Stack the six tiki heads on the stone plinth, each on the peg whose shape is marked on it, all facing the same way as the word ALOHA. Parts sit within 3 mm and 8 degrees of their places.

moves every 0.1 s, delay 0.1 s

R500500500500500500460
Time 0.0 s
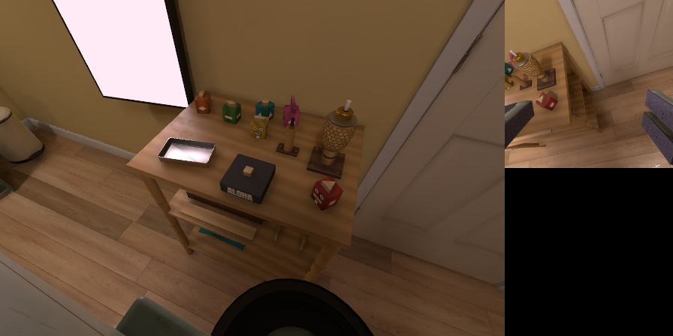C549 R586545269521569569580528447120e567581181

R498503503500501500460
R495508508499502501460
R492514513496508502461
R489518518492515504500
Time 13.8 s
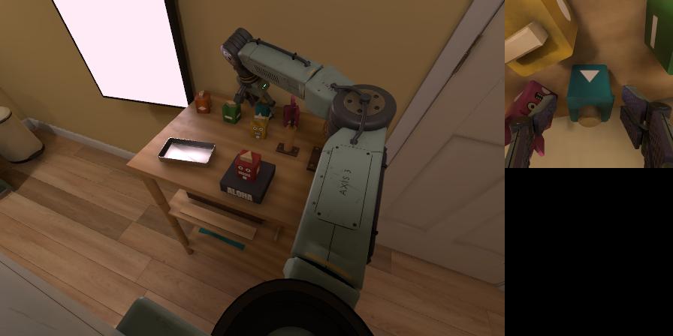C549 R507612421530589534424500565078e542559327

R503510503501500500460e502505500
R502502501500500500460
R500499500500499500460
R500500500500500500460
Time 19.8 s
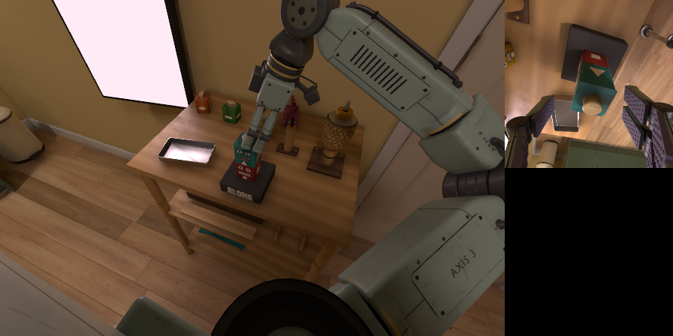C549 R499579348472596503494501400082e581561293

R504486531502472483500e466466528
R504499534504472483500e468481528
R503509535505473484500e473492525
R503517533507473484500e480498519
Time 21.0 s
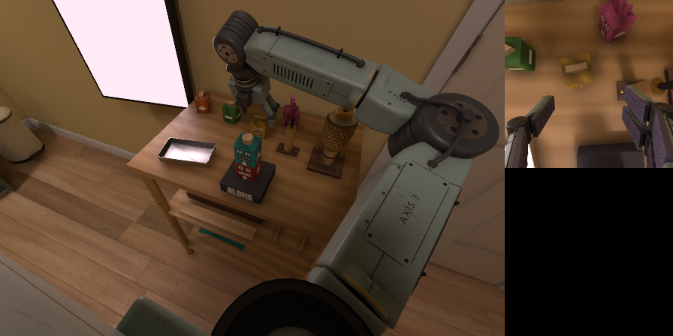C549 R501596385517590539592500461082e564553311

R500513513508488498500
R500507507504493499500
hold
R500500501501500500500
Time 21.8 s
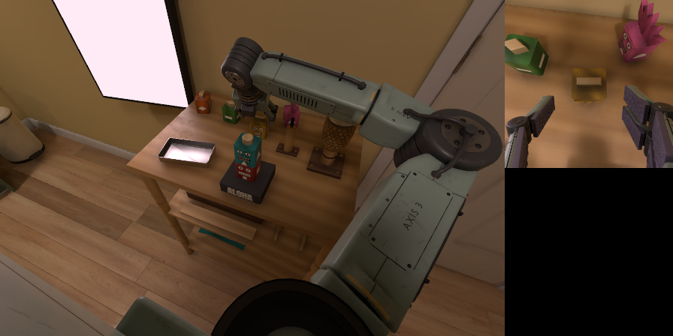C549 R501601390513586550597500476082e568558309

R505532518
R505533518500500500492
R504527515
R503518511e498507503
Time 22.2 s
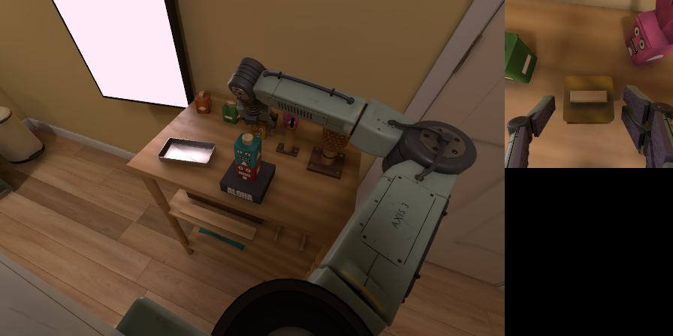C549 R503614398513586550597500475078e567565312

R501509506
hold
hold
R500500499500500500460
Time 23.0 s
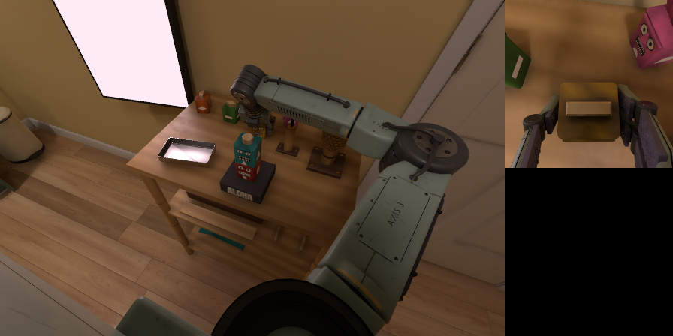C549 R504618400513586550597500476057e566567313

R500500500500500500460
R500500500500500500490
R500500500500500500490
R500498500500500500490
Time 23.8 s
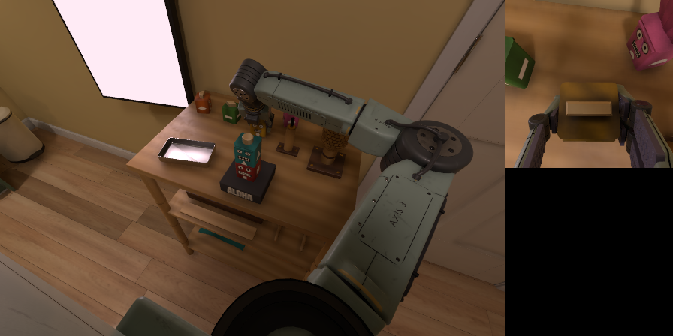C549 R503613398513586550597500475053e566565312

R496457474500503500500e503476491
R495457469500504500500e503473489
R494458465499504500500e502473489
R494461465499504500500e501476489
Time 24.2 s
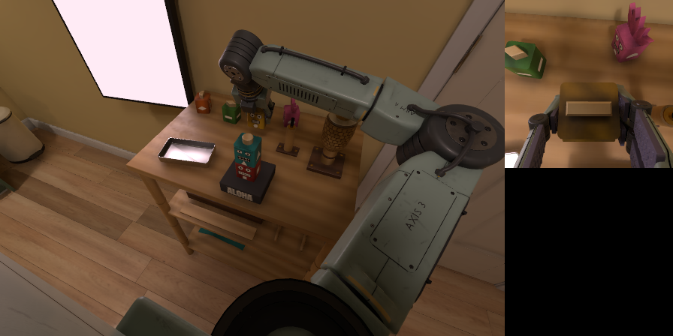C549 R501595387515585550595500470053e568556309

R494462464499504500500e500476489
R494462462499504500500
R494463462499504500500
R494468465499504500500
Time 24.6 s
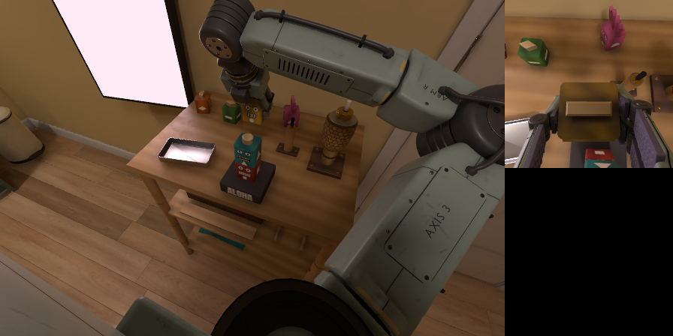C549 R499579371518586548594500465053e568546304

R495477473
R497485482
R499494492
R500498497500501500500
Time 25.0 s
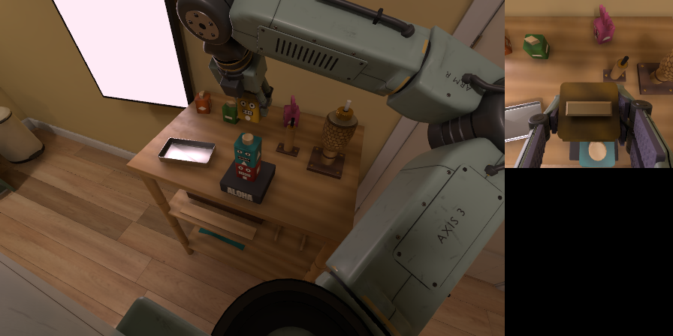C549 R497570361519586548593500462053e568540301

hold
hold
R498500492
R497500484e502495494
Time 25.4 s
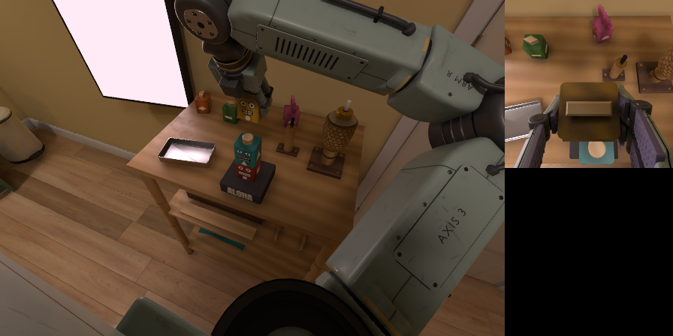C549 R497570360520586547592500462053e567540301

R497500478
R496501476
R496505478
R497507484
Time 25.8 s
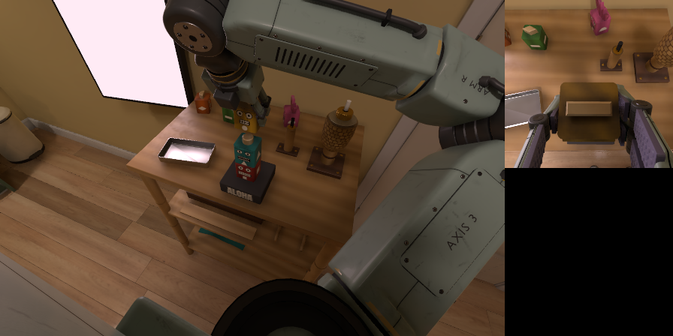C549 R496570351520585548592500462053e569538298

R499508491
R499509496
R499510498
R500511499
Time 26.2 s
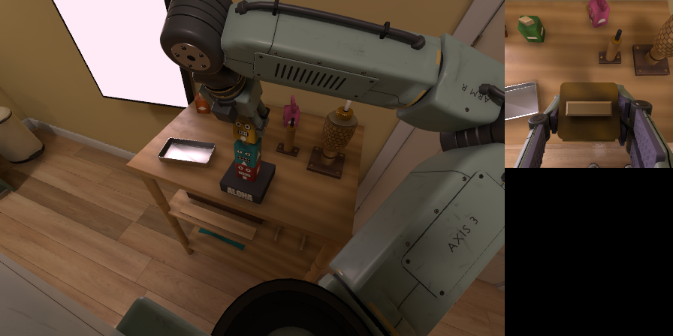C549 R495574347520586548592500462053e569539298

R500511500
R500511500
R500507500
hold
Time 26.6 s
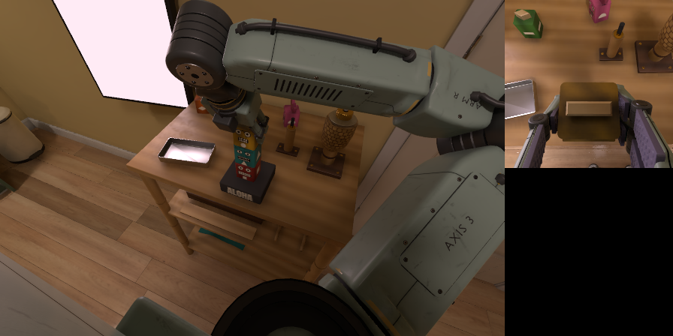C549 R495579347520586547592500462053e570541299

R500501500
hold
R500501500500500500513
hold
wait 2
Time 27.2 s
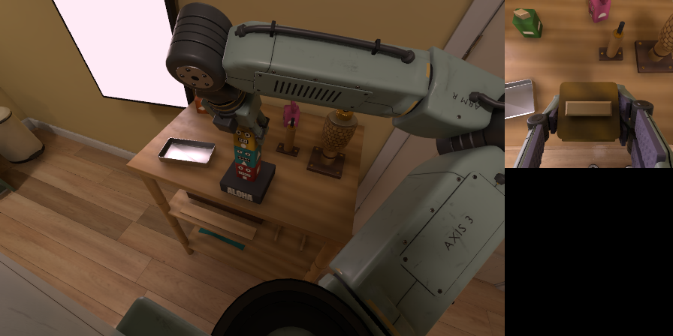C549 R495579347520586547592500462058e570542299

R500499499500500500517
R498495497e499494497
R497489493
R494479487
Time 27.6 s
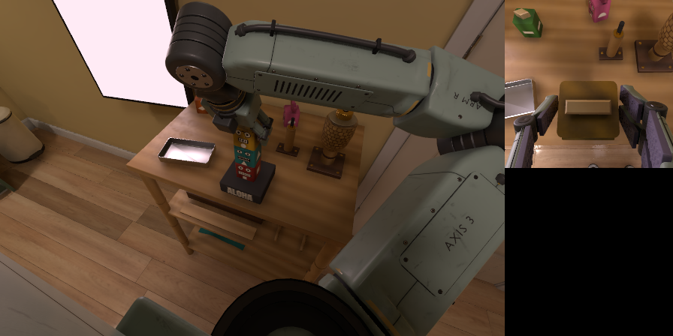C549 R495578346520586547592500462077e570540298

R492471482
R491467481
R492467482
R494474487e492484496
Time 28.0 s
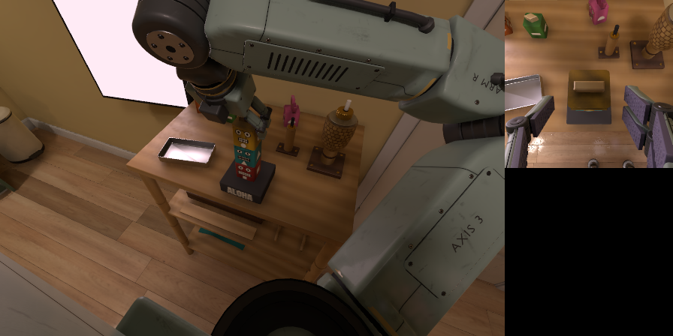C549 R492567340520586548592500462082e567535297

R496484492
R498493497
R499498499
R500500500
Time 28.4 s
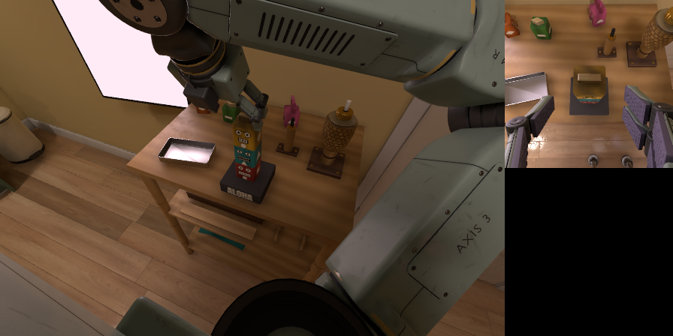C549 R490559336520586548592500462082e565530296

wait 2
B500501499
B499503498
B498505497
B498507496
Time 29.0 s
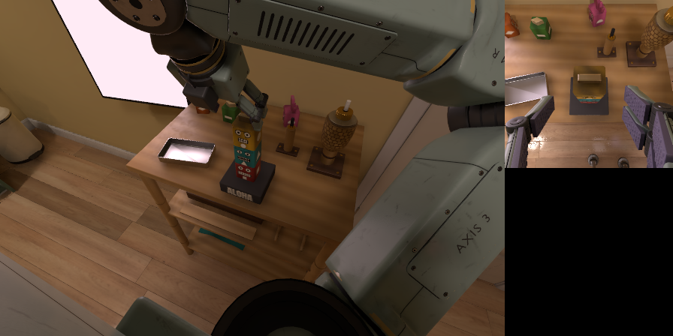C549 R490559336520586547592500462082e564530296

B498509494
B497512493
B496514491
B495516490
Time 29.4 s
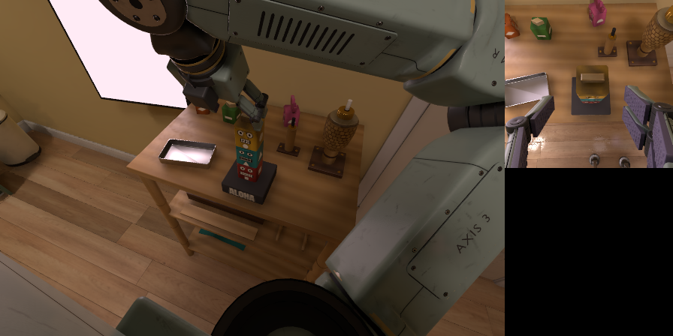C549 R490559336520586547592500462082e564530296

B495517489
B494519488
B494522486
B493524485
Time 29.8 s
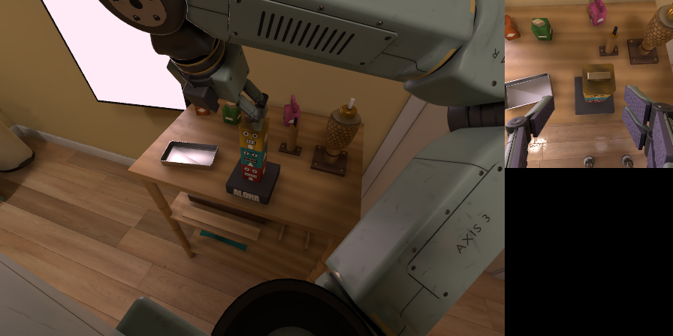C549 R490559336520586547592500462082e564530296

B493525484
B493527483
B492529482
B491530481
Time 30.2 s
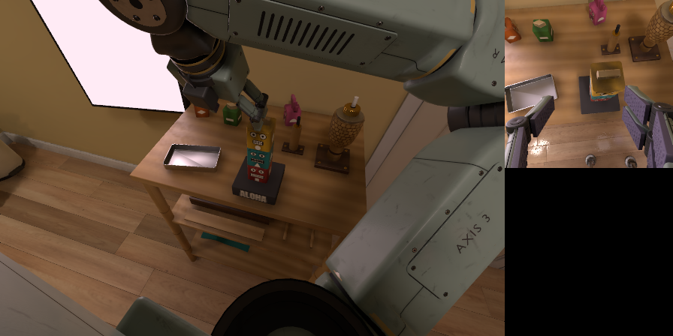C549 R490559336520586548592500462082e565530296

B491532480
B491533479
B491535478
B490537477
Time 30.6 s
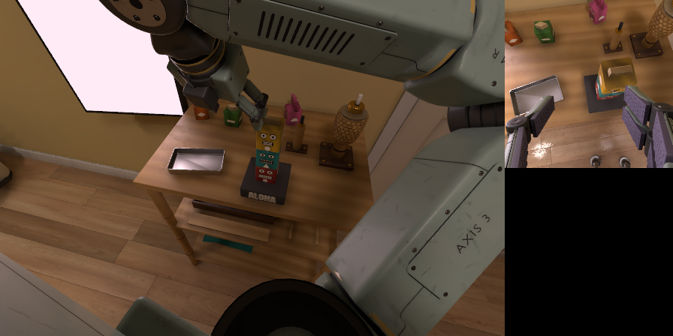C549 R490559336520586548592500462082e565530296

B489538476
B489539475
B489540474
B489541474
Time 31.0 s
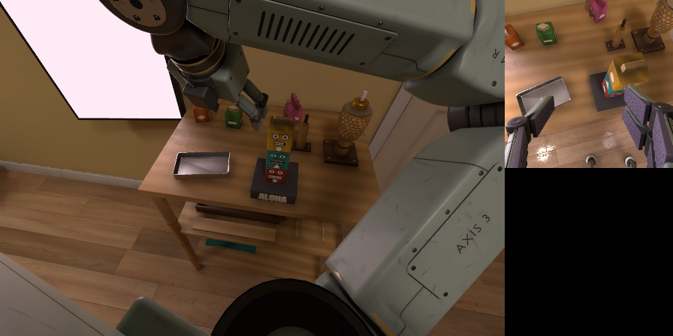C549 R490559336520586548592500462082e565530296

B489542473
B489543473
B488545472
B488544472
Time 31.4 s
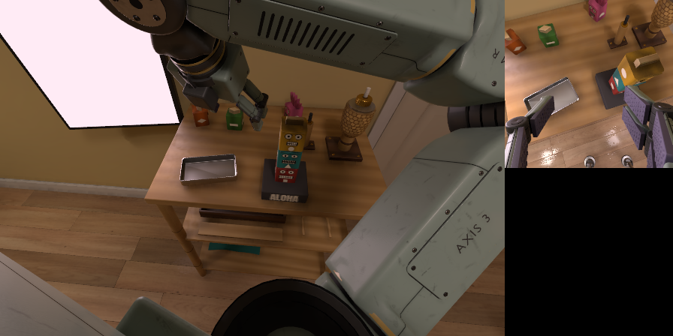C549 R490559336520586548592500462082e564530296

B487546471
B487546471
B487547470
B488548470
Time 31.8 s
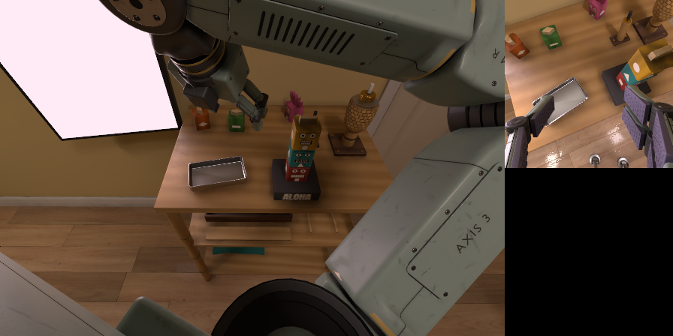C549 R490559336520586548592500462082e564530296

B487548470
B487548470
B487547470
B488547470
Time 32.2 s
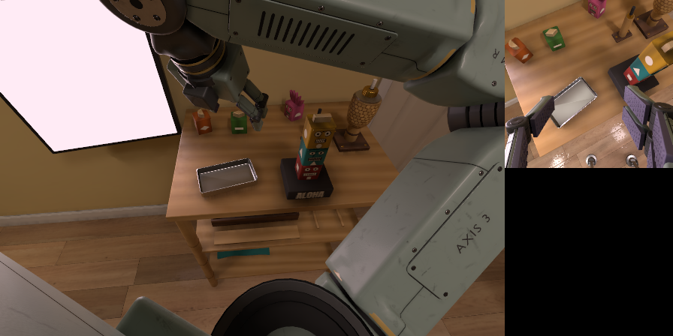C549 R490559336520586548592500462082e565530296

B488548470
B487548470
B487547471
B487546471
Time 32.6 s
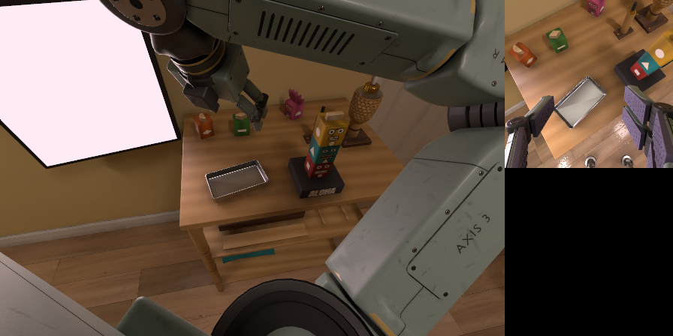C549 R490559336520586547592500462082e565530296

B488546471
B488545471
B488545472
B488543473
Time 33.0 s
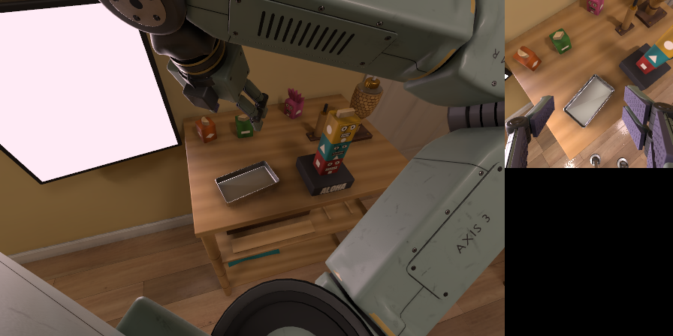C549 R490559336520586548592500462082e565530296

B488543473
B489542473
B489541474
B489540474
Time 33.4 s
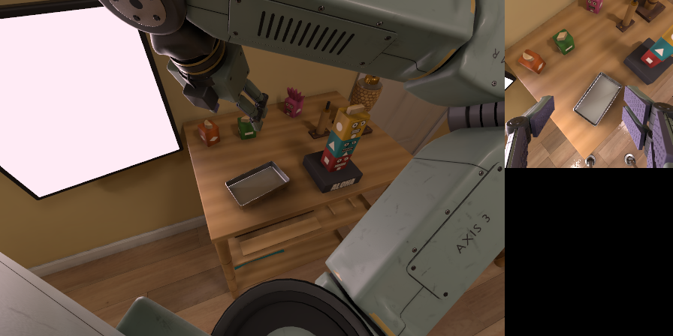C549 R490559336520586548592500462082e565530296

B489539475
B490537477
B490537477
B491534479
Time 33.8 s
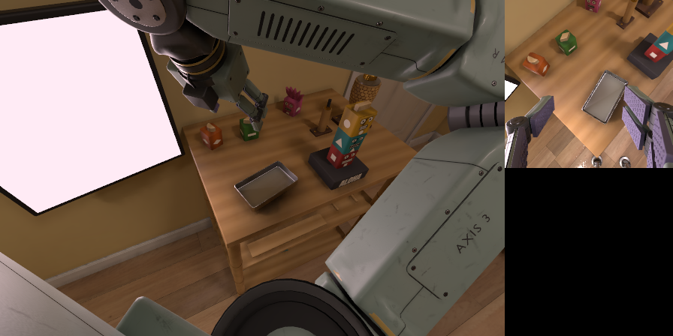C549 R490559336520586548592500462082e564530296

B491533479
B491532480
B491531480
B492528482
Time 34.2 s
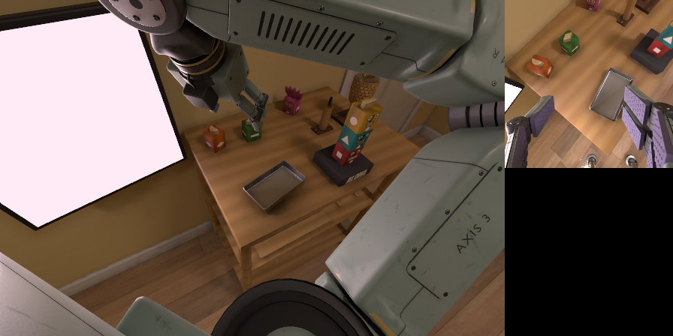C549 R490559336520586547592500462082e565530296

B493526483
B493525484
B493523486
B494522487
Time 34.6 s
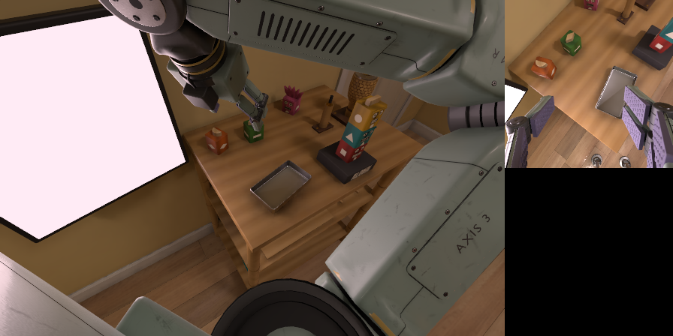C549 R490559336520586547592500462082e565530296

B495519488
B495517489
B495515490
B496513492
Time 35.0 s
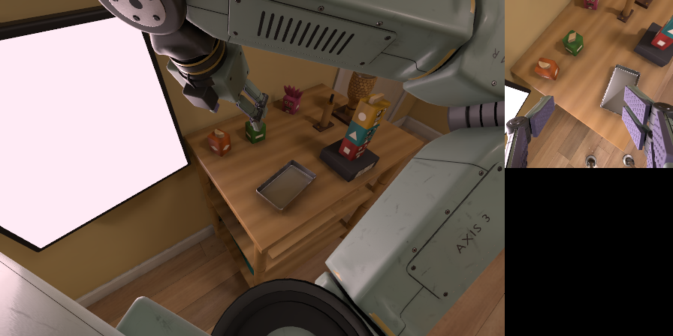C549 R490559336520586547592500462082e565530296

B497511493
B498509494
B498506496
B499504498
